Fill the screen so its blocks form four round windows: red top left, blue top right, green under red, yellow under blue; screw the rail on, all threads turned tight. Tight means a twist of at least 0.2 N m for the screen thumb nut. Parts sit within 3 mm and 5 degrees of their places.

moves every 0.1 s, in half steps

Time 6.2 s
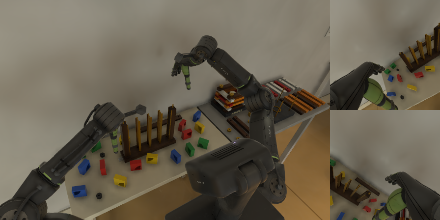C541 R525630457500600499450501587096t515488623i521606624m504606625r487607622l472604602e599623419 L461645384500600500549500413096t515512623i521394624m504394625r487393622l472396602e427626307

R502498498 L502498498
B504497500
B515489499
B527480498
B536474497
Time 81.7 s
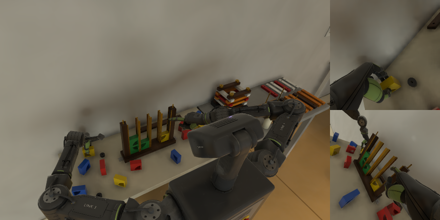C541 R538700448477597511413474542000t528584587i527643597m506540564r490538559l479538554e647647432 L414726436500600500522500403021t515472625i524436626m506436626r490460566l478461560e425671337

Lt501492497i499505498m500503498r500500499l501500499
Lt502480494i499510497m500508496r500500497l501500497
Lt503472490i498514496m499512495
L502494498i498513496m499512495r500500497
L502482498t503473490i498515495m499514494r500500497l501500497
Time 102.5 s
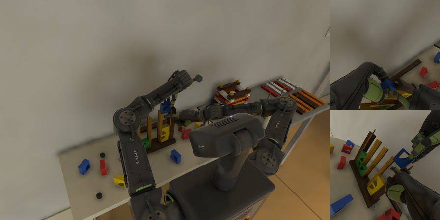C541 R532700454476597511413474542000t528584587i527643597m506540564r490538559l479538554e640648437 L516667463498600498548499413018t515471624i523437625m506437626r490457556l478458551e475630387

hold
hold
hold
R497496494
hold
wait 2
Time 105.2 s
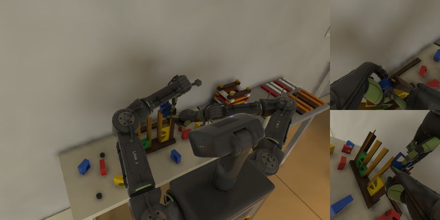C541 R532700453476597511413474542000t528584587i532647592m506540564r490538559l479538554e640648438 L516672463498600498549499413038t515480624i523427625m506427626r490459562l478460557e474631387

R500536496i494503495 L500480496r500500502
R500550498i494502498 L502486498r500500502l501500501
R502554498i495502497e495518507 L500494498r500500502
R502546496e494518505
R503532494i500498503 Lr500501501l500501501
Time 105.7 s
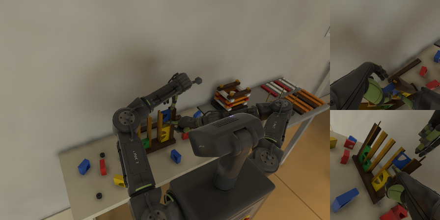C541 R532713453476597511413474542000t528584587i525649589m506540564r490538559l479538554e639653439 L516670463498600498548499413038t515480624i523427625m506427626r490459565l479460559e475630387

R511516487i502494508 Lr500501501
R520502480i503493509
R526498478i504495506
R526498480500500498500i502497503
R533494489498498496500i499500500
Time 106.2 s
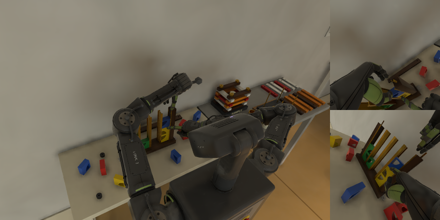C541 R538715449477597511413474542000t528584587i529642599m506540564r490538559l479538554e644656436 L516670463498600498548499413038t515480624i523427625m506427626r490460566l478461560e475631387

R542490502496494496500i498501498
R552496525495490494500
R560504547495488494500i499501498
R562508563493486495500
R563510573495486492500
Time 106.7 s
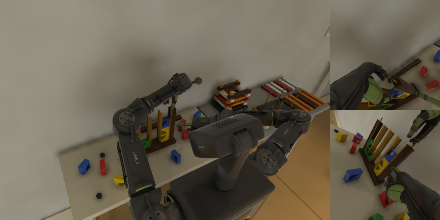C541 R553716458480598504408480535000t528584587i527643597m506540564r490538559l479538554e655656426 L516670463498600498548499413038t515480624i523427625m506427626r490460566l478461560e475631387

R557510577495490492500
R552508582495494492500
R538500587497502492500
R518490589499514490500
R498478585501524490500
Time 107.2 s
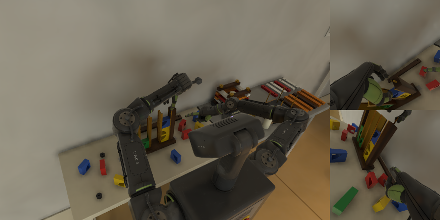C541 R565717481487599500407488536000t528584587i527643597m506540564r490538559l479538554e652655429 L516670463498600498549499413038t515480624i523427625m506427626r490460566l478461560e474631387

R483468578501532490500
R481462578501532490500e447460537
R488460585501530490500
R498474585499524490500
R505500574497516492500
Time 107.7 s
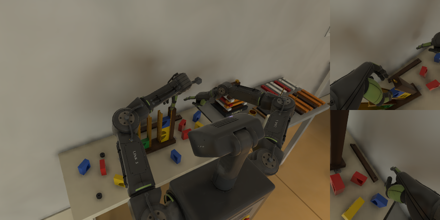C541 R563709505497600501420497559000t528584587i527643597m506540564r490538559l479538554e638647439 L516670463498600498549499413038t515480624i523427625m506427626r490460566l478461560e474630387

R506520550497510494500
R504528522
R503524506
R502512500
R498504498
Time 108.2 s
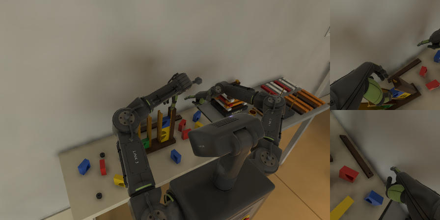C541 R565715513500600500422500563000t528584587i527643597m506540564r490538559l479538554e632650442 L516670463498600498549499413038t515480624i523427625m506427626r490460566l478461560e474630387

hold
hold
R500496496
Rt500497504i500498504m500499503r500500502l501500502
Rt492460532i498459527m499504539r500503507l500501505
Rt487437536i497443528m501533561
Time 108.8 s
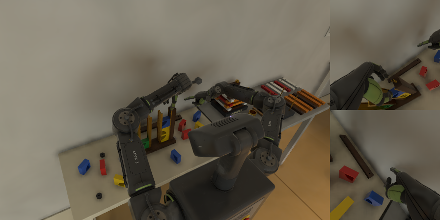C541 R564716513500600500422500563000t527577597i526635606m505537573r490538561l479538556e632650443 L516670463498600498549499413038t515480624i523427625m506427626r490460566l478461560e474630387

R500502498i497453519m501536552r500502505
R500510498500502500500i499475504
R500510496t497486502i500485501
Ri500487501
Ri500489500
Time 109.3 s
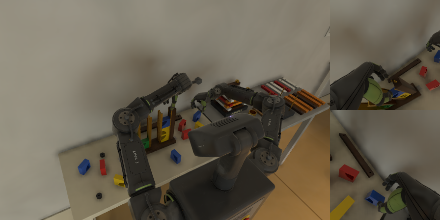C541 R564718513500600500423500563042t515519625i524579626m506573625r490540566l478539559e632651443 L516670463498600498549499413038t515480624i523427625m506427626r490460566l478461560e474630387

Rt500502500i500495500
Rt501500499i500496499m500498499r500500499
R500504496500498498500t500501500i500499500m500500501r500500499
R500518496t500501500m500501501r499500500
R500528496502498500500r500500501
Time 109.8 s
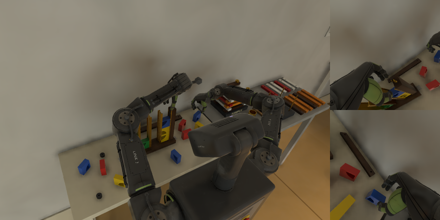C541 R565720512500600500422501563039t515519624i524573625m506573626r490540566l478539559e632651443 L516670463498600498549499413038t515480624i523427625m506427626r490460566l478461560e474630387

R500528496502498500500
R502526496500498500500e494506503
R500524496e492508505
R500516496
hold
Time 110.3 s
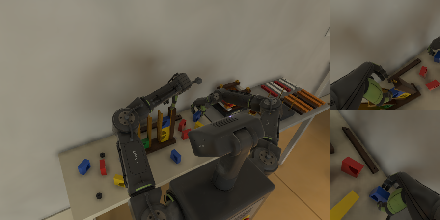C541 R565727512500600500421500562038t515520625i524573626m506573626r490540566l478539559e631654444 L516669463498600498549499413038t515480624i523427625m506427626r490460566l478461560e474630387

hold
hold
Rt500508500i500492500m500492500
Rt500512500i500487500m500487500
Rt500512500i500488500
Rt500505499i500497499m500497499r500500499
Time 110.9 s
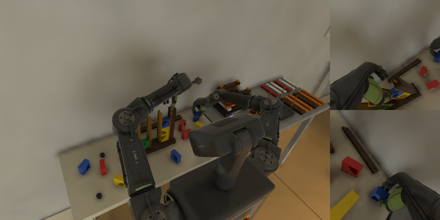C541 R565727512500600500421500562021t515528625i524563626m506564627r490540566l478539559e631654444 L516670463498600498549499413038t515480624i523427625m506427626r490460566l478461560e474630387

Rt501514495i499495497m500495496r500500497l501501498
Rt502524491i498490496m499490494
R498494498t503526490i498487496m499488494r500500497l501501497 L497498494
R498480498i498487496r500500497 L488494481500504500500
R498462496t503526490i498486495m500487494r500500497l500500498 L475490464502506500500
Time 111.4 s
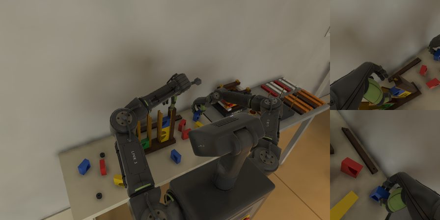C541 R565725512500600500421500562018t515531624i524564625m506564625r490540562l479540556e631654444 L514669461498600498547499412038t515480624i523427625m506427626r490460566l478461560e472630386

R497446494r500500497l500500498 L457486444502508500500
R493434491500502500500r500500497l500500498 L443484427500512500500
R482420482498506500500l500501498e503464492 L437484419500512498500e416494437
R471410470498508502500m499487495r500501497l500501498e503454490 L436486417500512498500
R458414460498508502500e497458492 L434488416500512500500
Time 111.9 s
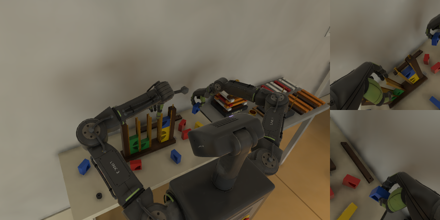C541 R560705508499600499424500565018t515531624i524564625m507564625r490541558l478541553e633645441 L498666441498600500537500407038t515480624i523427625m506427626r490460566l478461560e451629371

R448422453498510502500l500501498e494472497 L434492416500514500500
R441428449498512502500r500501499 L434496418500514498500
R439432449496512502500 L435500420498514498500
R437432451496512502500 L434500418498514500500
R436430454498510502500r499501499 L436500415500514500500
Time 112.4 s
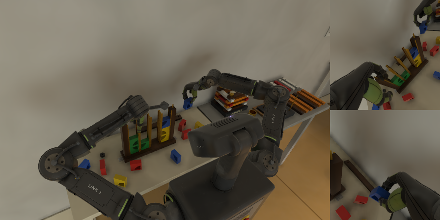C541 R543686495497600497432500573018t515531624i524564625m507564625r490542557l478542551e629636441 L480665419498600500524500403038t515480624i523427625m506427626r490460566l478461560e432635347

R438428455498510502500e460452498 L438500415500512498500
R440428455498512502500e453450496 L438502415500512498500
R440428453498512502500e457452492 L440500413500512500500
R441430451496510502500e455454490 L440498415498512500500
R445432447496510504500 L439498425498512498500
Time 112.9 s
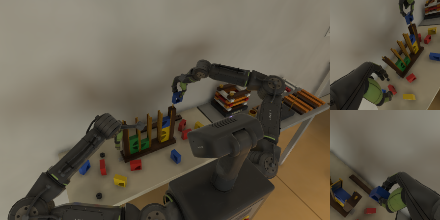C541 R526667482494600496440500580018t515531624i524564625m507564625r490542556l478542551e618623439 L462666396500600500513500401038t515480624i523427625m506427626r490460566l478461560e423645317

R447434443498510504500 L442498439500512498500
R450442432498512504500 L455496468500510500500
R455454428496512504500e466456477 L469498495
R468478433496510502500 L486498505500502500500
R477502446496508502500
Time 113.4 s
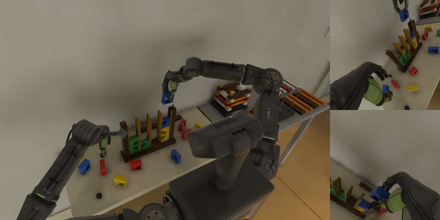C541 R513656464491599494449500586018t515531624i524564625m507564625r490542556l478542551e608611434 L453666391501600501507500400038t515480624i523427625m506427626r490460566l478461560e424650304

R489520465498506502500
R499526484
R501518494
R502508498
hold
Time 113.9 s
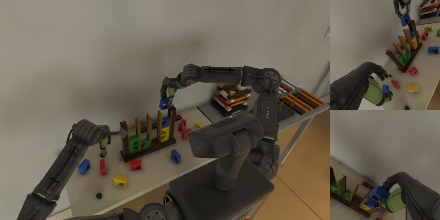C541 R512661461490599494451500587018t515531624i524564625m507564625r490542556l478542551e607611434 L453666391500600500507500400038t515480624i523427625m506427626r490460566l478461560e424650304

hold
R504498500500502502500
hold
R504498500500500500500
L504498502
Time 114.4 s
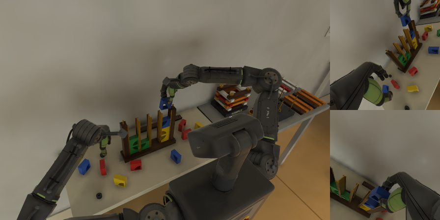C541 R512661461490599494451500587018t515531624i524564625m507564625r490542556l478542551e607611434 L453666391500600500507500400038t515480624i523427625m506427626r490460566l478461560e424650304

L506498501
R502496498
hold
hold
R504508502498500500500
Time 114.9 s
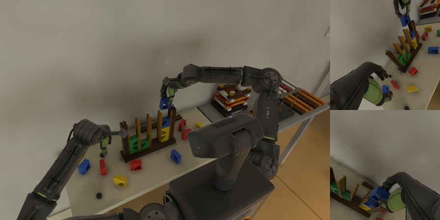C541 R512661461490599494451500587018t515531624i524564625m507564625r490542556l478542551e607611434 L453666391500600500507500400038t515480624i523427625m506427626r490460566l478461560e424650305

R504520504498502500500
R504518504
R504510500
R506506499
R508504501
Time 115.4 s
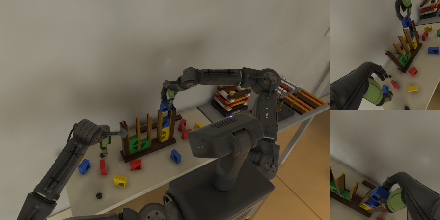C541 R513665462490599493452501588018t515531624i524564625m507564625r490542556l478542551e607613435 L453666391500600500507500400038t515480624i523427625m506427626r490460566l478461560e424650305

R504504500503500494500e490492495
R498506496507500487500e475484490
R491506495507500487500
R491506495507500487500
R498504496
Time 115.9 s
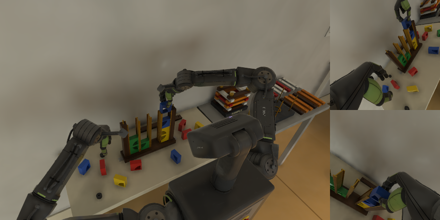C541 R511667461500600499452501588018t515531624i524564625m507564625r490542556l478542551e601610433 L453666391500600500507500400038t515480624i523427625m506427626r490460566l478461560e424650305

R502502496502500498500
hold
Rt504526490r500501499
R502496500
hold
hold
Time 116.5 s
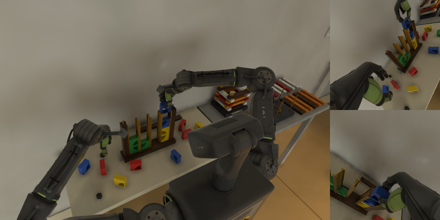C541 R511668461500600499452501588018t515530624i524564625m507564625r490543556l478542551e600610433 L453666391500600500507500400038t515480624i523427625m506427626r490460566l478461560e424650305

hold
R504498500
R506498499
hold
hold
hold
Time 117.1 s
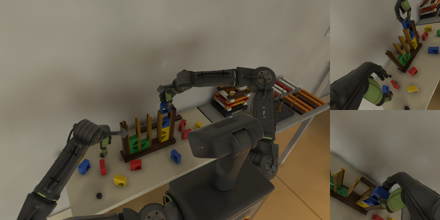C541 R512668461500600499452501588018t516530624i524564625m507564625r490543556l478542551e601610433 L453666391500600500507500400038t515480624i523427625m506427626r490460566l478461560e424650305

R504514500
R504530500
R502540500
R502542500e493508507
R502534498
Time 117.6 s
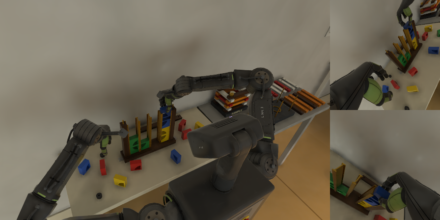C541 R512676461500600499452501588018t516530624i524564625m507564625r490543556l478542551e600612435 L453666391500600500507500400038t515480624i523427625m506427626r490460566l478461560e424650305

R502522498
R504510500
R504502500
hold
hold
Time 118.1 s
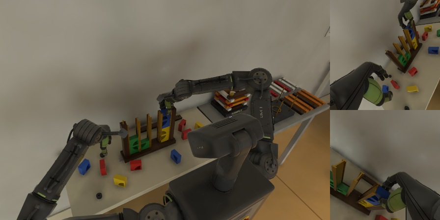C541 R512680461500600499452501588018t516530624i524564625m507564625r490543556l478542551e600613436 L453666391500600500507500400038t515480624i523427625m506427626r490460566l478461560e424650305

Rt502514496i499493498m499493498 L504486500500502500500
Rt501500500i500499500m500499500 L508478501502504500500
Rt500498500i500502500m500502500 L517494509506510499500
R504496500t500496500i500504500m500504500 L524520516508516499500
R502480498t500492500i500509500m500509500r500499502l500499501 L522540524510522497500
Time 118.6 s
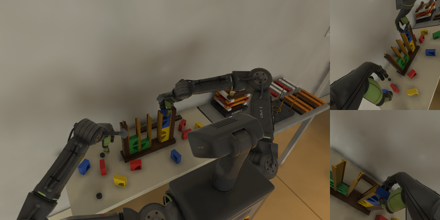C541 R512679461500600499452501588024t516528624i524566625m507566625r490543556l478542551e600613436 L456666393501600504500504400038t515480624i523427625m506427626r490460566l478461560e424651305

R502462500t500492500m500508500r500497503l501497503 L517552533509526493500
R506450501500498500500t499495500i500504500m500505500r500498506l501498505 L516558539509528493500e498516502
R512448505500496500500r500499504l500499503 L518562543510524495500
R536460517500490500500l500500502 L527570534514512497500
R559478533500482500500r500500502l500500502e567518504 L538578521516498501500
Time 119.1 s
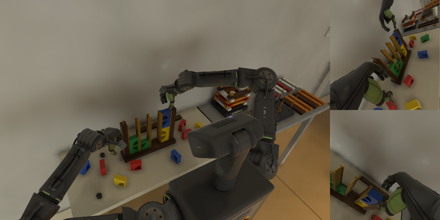C541 R515668463501600499448501586038t515520624i524573625m507574626r490541561l478539555e605612434 L461683404508599512479514403038t515480624i523427625m506427626r490460566l478461560e423656306

R574506546500476500500e577534509 L545574510516488505500
R575534551500476500500r500500502 L543564508516482505500
R559560553500476500500r500500502l501500502 L527544514512486503500
R543578550502474500500r500500502 L510524517508492501500
R530588545502476500500r500500502e530556519 L499510512504496502500
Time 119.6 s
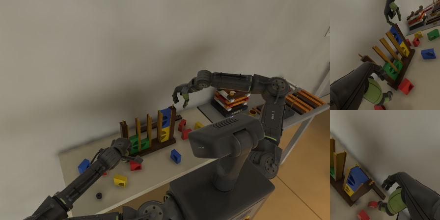C541 R532680477501600499430501571038t515520624i524573625m507574626r490541564l479539558e623626439 L469698408504597525489525404038t515480624i523427625m506427626r490460566l478461560e423661308

R522590540502476502500r500500502l500500501e518554518
R519592534502476502500e512554517
R521594530500476500500e509552515
R516594523500480500500e501550516
R514590517502484502500e499546514
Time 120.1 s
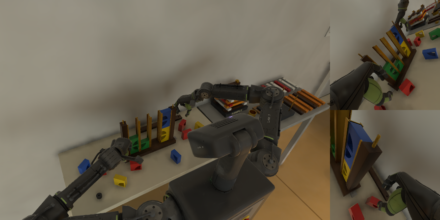C541 R537706486500600499416501554038t515520624i524573625m507574626r490540566l478539559e625640443 L469699409503597526490526404038t515480624i523427625m506427626r490460566l478461560e422661309

R509570507502488500500
R504544502
R500522498
R500508498
hold
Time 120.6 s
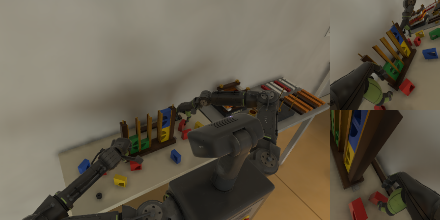C541 R538718487501600500413500550038t515520624i524573625m507574626r490540566l478539559e625646445 L469699409503597526490526404038t515480624i523427625m506427626r490460566l478461560e422661309

hold
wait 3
R498496498 L500498498
hold
hold
L500500498
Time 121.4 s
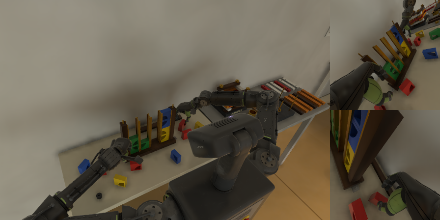C541 R538718487501600500413501550038t515520624i524573625m507574626r490540566l478539559e624645445 L469699409503597526490526404038t515480624i523427625m506427626r490460566l478461560e422661309

hold
Lt501494500i498492500m498507500r500501495l501500496
Lt501488501i497488500m498508499
Lt503477495i498488500m499511496r500501495l501501496
Lt504473490i500488499m500511495r500502496
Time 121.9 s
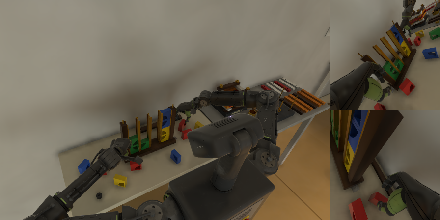C541 R538718487501600500413501550038t515520624i524573625m507574626r490540566l478539559e624645445 L469699409503597526490526404023t517463622i521415626m504437623r490461561l479462555e422661309

Lt505473488i502488499m501511495
Lt505476485i502488499m501510495l500500499
Lt505478483i501488498m500510494
Lt504482484i501488498m500510494
Lt503486487i501488497m500509494
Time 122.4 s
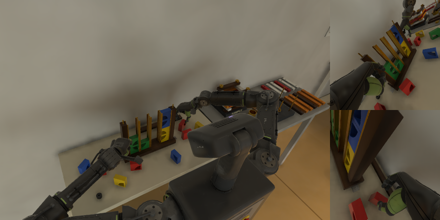C541 R538718487501600500413501550038t515520624i524573625m507574626r490540566l478539559e624645445 L469699409503597526490526404000t524428599i523395623m505453614r490463559l478462554e422661309

Lt502489490i501488496m500509493
Lt502490492i501489495m500508492
Lt501494494i501489495m500508492
Lt501497495i501489494m500507492
R502500498 Li501489494m500507492
